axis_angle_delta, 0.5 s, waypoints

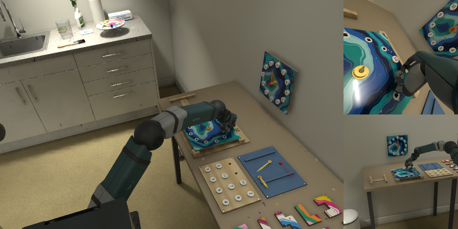R 386 -657 21, 0 0 -100, 45 -90 0, 10, tips 18 29 107, 18 63 108, 6 45 62. Base. Camera -453 -181 872, 77 -19 -61, -30 -95 -9

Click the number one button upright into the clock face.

position: -0.2 0.3 3.6; rotation: 0.46 0.72 -0.52 0.1; gripper: 2.1; thumb: -0.1 -0.6 0.0; index: -0.1 0.9 -0.1; middle: 0.0 -0.1 0.6
base: 0.0 0.0 0.0
